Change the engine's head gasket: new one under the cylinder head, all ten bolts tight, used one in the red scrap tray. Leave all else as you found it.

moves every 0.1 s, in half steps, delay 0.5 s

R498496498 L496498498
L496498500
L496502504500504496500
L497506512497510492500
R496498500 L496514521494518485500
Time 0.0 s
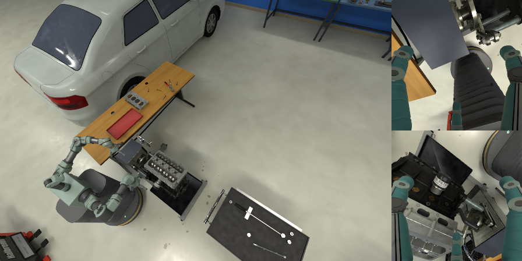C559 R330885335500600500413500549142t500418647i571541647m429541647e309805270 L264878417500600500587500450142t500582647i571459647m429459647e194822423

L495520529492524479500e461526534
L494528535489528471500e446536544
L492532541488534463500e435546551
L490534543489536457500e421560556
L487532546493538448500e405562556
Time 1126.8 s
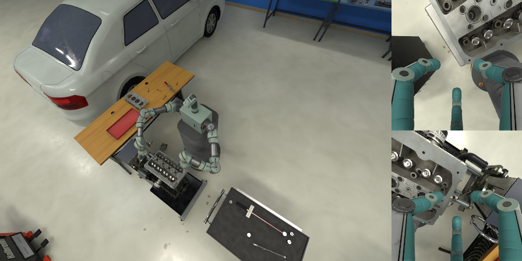C559 R339875399490598486418500557052t500466647i529517646m471517646e351799477 L438881370490598485418500557062t500539646i534481647m466480647e506846360

R497566494 L497566492
R495568492 L495568490
R495568492 L495568492
R497566494500500500500 L495564492500500502500
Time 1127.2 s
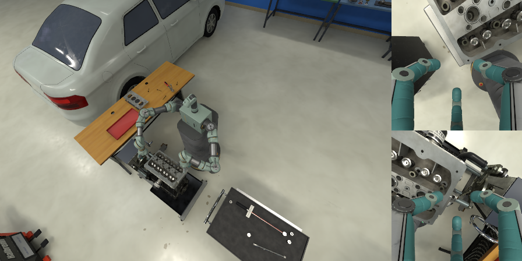C559 R338875400490598485418500558052t500466647i529517646m471517646e351799477 L438881371490598485418501557062t500539646i534481647m466480647e506847360

R498552496 L497552494
R500538496 L498538496
R498528498 L498528498500502500500e493538515
R498524500 L498524500
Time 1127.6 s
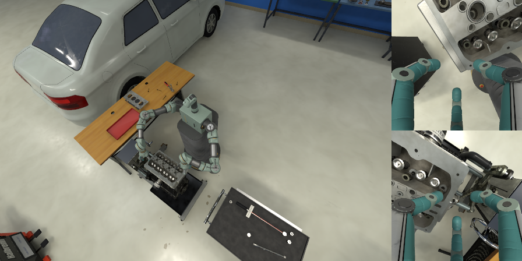C559 R338886398490598486418500558052t500466647i529517646m471517646e350807474 L437892369491598485418501557062t500539646i534481647m466480647e507858362

R498516502 L498516500
hold
R500500502
R502498502
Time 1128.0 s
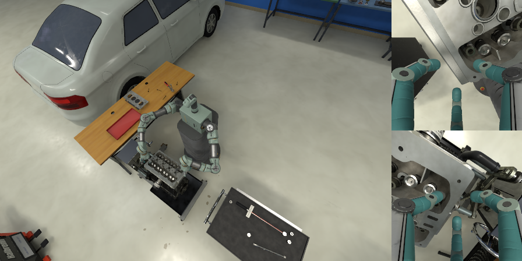C559 R337895397490598486418500558052t500466647i529517646m471517646e350812472 L436901368490598486418500557062t500539646i534481647m466480647e508866365

hold
hold
hold
R500504502 L500504502
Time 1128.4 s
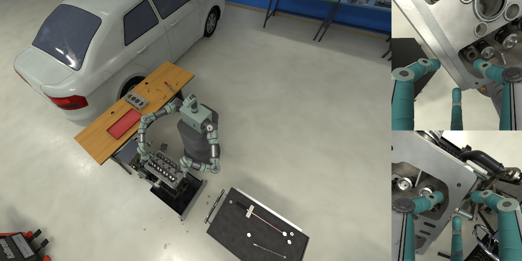C559 R336898397490598486418500558052t500466647i529517646m471517646e350814471 L436904367490599486418500557062t500539646i534481647m466480647e508869366

R500510502 L500510500
R500514500 L498514500
R500512500 L498512500
R500508500
R500502502 L500502502
hold
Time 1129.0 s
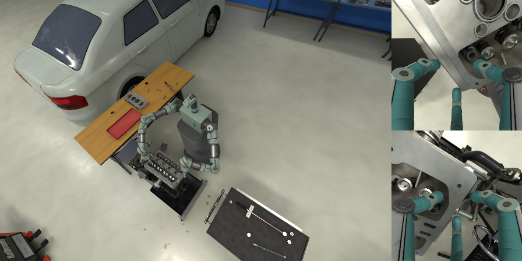C559 R337899397490598486418500558052t500466647i529517646m471517646e350815471 L436905367490599486418500558062t500539646i534481647m466480647e508870367

hold
Rt500505500i497499501m503498501 Lt500496500i496502500m504502500
Ri496498501 Lt500495500i495503500
Rt500506500i496498500m504497500 Lm504502500
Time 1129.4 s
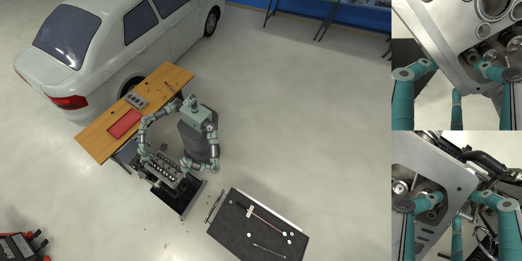C559 R336901396490598486418500558051t500466647i529517646m471517646e350816470 L435907367490599486418500558062t500539646i534481647m466480647e507871367

Rt500505500i495497500m505497500 Lt500495500i495503500m504503500
Rt500505500i495497500m505497500 Lt500495500i495503500m504503500
Rt500505500i495497500m505497500 Li495503500m504503500
Rt500505500i495497500m505497500 Lt500495500i495503500m505502500
Rt500505500i495497500m505497500 Lt500496500i495503499m501500500
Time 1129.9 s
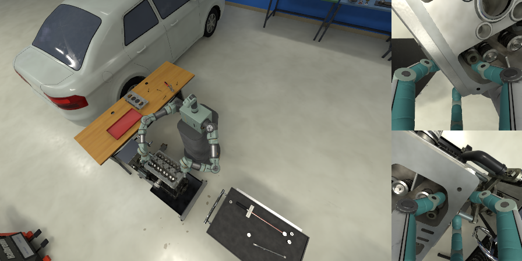C559 R336901396490598486418500558045t500471647i527516647m473516647e350816470 L435907367490599486418500558055t500535646i530483647m469482647e507871367

Rt500505500i495497500m505497500 Lt500496500i495504499
Rt500501500i495497500m505497500 Lt500501500i495504499
Ri495497500m505497500 Lt500501500m499500500
Ri495497499m505497499 Li495504500
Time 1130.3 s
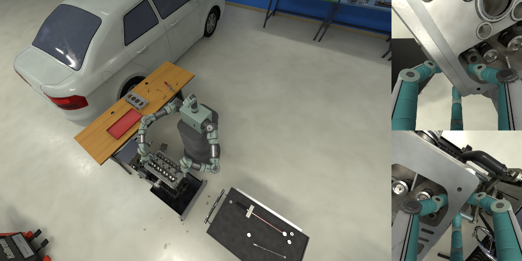C559 R336901396490598486418500558030t500478647i521512647m480512647e350816470 L436907367490598486418500557043t500529646i525485647m474485647e508871367

Ri495497499m506497499
Ri495497500m505497500 Li495505499
Rm504497500 Li494506499
Ri498499500m505497500 Lt500499500i498504499m501501500
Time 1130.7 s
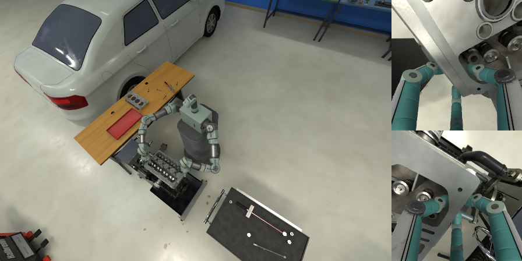C559 R336901396490598486418500557020t500480647i515509647m485508647e350816470 L436907367490598486418500557041t500529647i522486647m474484647e508871367

Ri501500499m505496499 Lt500486495i483513490m517510493
Rt500503499i498498499m502498499 Lt500473488i469521477m532518482
Rt500515493i482489489m516490488 Lt500466480i462526465m538522472
Rt500527485i469482475m529482473 Lt500465480i473525473m525521480
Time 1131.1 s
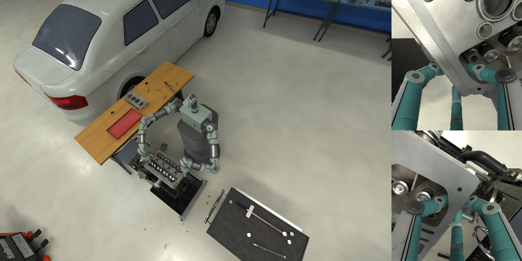C559 R336901396490598486418500558013t500479647i510506647m490506647e350816470 L436907367490598486418500557040t500529647i519486648m473484647e508871367

Rt500534477i465479463m535478461 Lt500463478i480527478m517522485
Rt500533478i466479464 Lt500464479m516523485
Rm534479463 Lt500465479i481528478m515523485
Rt500532479
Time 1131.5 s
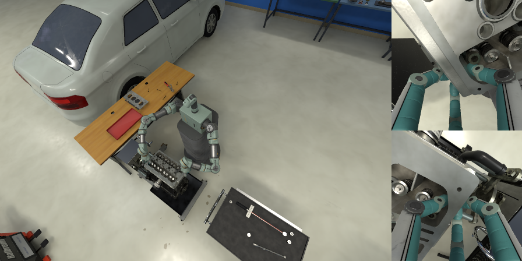C559 R336901396490598486418500558008t500480647i507505646m494505646e350816470 L436907366490599486418500558020t500526646i503488641m492488640e508871367

Li482529478m514524485
hold
Li483530479m513525486
hold
R501494506 Lt500464478i485530479m511525486
R501492506
Li486531480m510525487
hold
Lt500463477i487531480m509526487
Li488532481m508526488
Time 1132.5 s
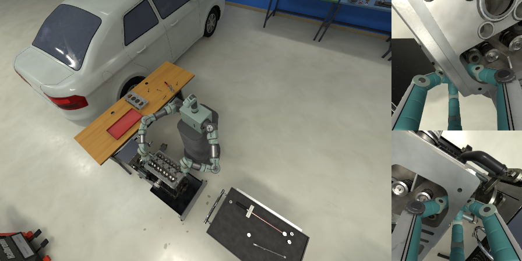C559 R336901396490598486418500558005t500482646i505504645m495504645e350816470 L436907366490599486418500558019t500527646i503489642m492488641e508871367

hold
R501490506 L499494506i489532482m506526489
R501486506 L499492506
R501484506 L499488508t500462476i490531482m505527488
R501480508 L499484508
R503476508 L499482508
R503474508 L499478510
R503470508 L501474510
R503468510 L501472510
R503464510 L501468510t500464480i474523472m524519478
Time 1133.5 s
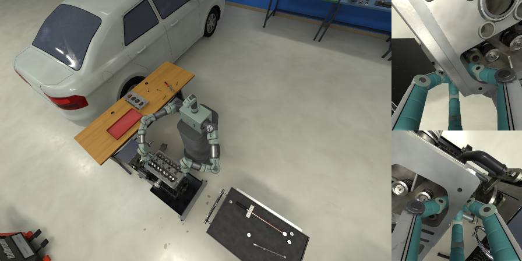C559 R336901396490599486418500558005t500482646i505504645m495504645e350816471 L436907366490599486418500558019t500527646i503489642m491489642e508871367

R503462510 L501466512
L501464512
hold
R503462508
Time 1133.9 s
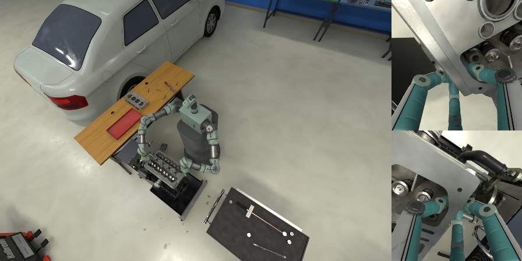C559 R336901396490599487418500558005t500482646i505504645m495504645e350815471 L436907366491599486418501558019t500528646i504490643m491489642e508870367

hold
hold
hold
R501480506 L501480506
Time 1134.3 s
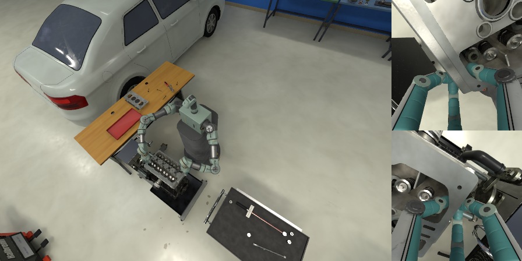C559 R337899396490599487418500558005t500482646i505504645m496504645e350814472 L436905367491599486418501558019t500527646i503489643m493488641e508868366

L499486506
R501482506 L499490506
R501484506 L498496504
hold
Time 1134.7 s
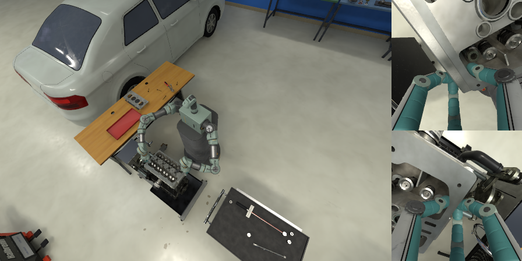C559 R337897397490599487418500557004t500482646i505504645m496504645e350812472 L436905367491599486418500558019t500527646i503488643m493488641e508868366

hold
hold
R500496504t500518491i481488485m520488484
Rt500500501i499500500m501500500
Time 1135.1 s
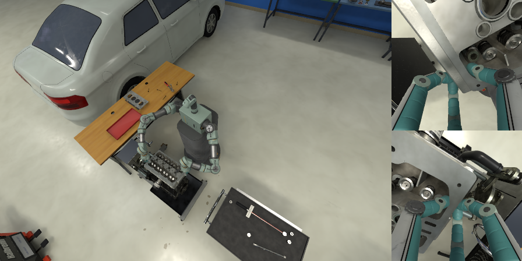C559 R337897397490599486418500558004t500482646i505504645m496504645e350813472 L436905367490599486418500558019t500527646i502488642m493488641e508869366

Rt500499500i501501500m499501500
Rt500498500i502501500m498501500
Rt500497499i502501499m498501499
Rt500493499i510505500m490505500
Rt500486499i516508501m483508500
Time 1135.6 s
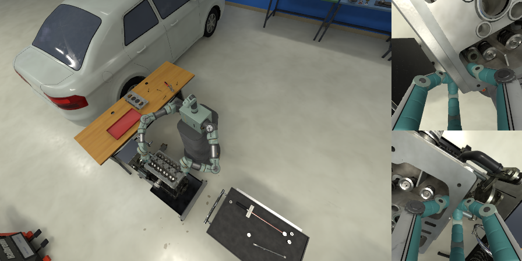C559 R337897397490599486418500558005t500481646i505504645m495504645e350813472 L436905367490599486418500558019t500527646i502488642m493488641e508869367

Rt500491500i515508501
Rt500498500i510505501m490505501
Rt500504501i505502501
R500500504
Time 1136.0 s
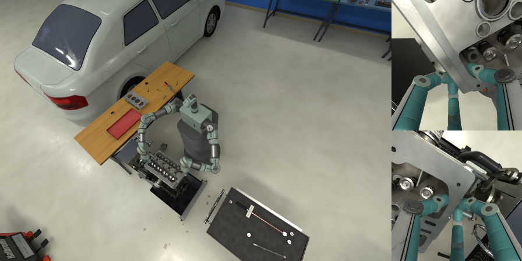C559 R336897397490598486418500558012t500478647i508506645m493506646e350813472 L436905367490599486418500558019t500527646i502488642m493488641e508870367

R500506502t500502500m499501500
R500510502
R500512502i501500500m499500500
R500512502
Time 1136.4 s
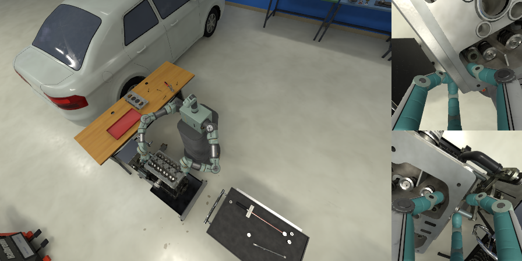C559 R337897397490598486418500558042t500468646i523514646m476514646e350814472 L436905367490599486418500558019t500527646i502488642m493488641e508870367

R500512502
R500510500
R500504502
hold
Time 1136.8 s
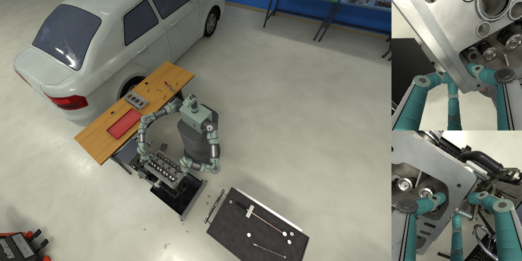C559 R337898396490598486418500558042t500471647i525514647m475515647e350815471 L436905367490599486418500558019t500527646i502488642m493488641e508870367

hold
hold
hold
R500498504
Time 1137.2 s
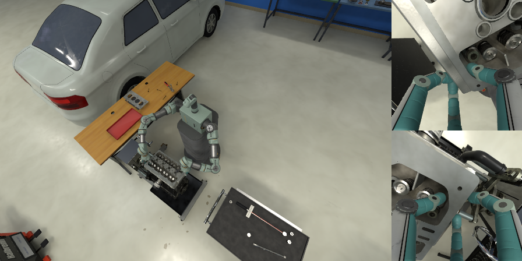C559 R336901396490598486418500558042t500471646i525514647m475514647e350816471 L436905367490599486418500558019t500527646i502488642m493488641e508870367

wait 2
R504498502t500505500i495498500m504498500
R506498499
R508498497t500505500i495497500m504498500
R508498497t500505500i495497500m504497500
Rt500505500i495497500m504497500
Rt500505500i495497500m504497500
Rt500505500i500499499m504496500
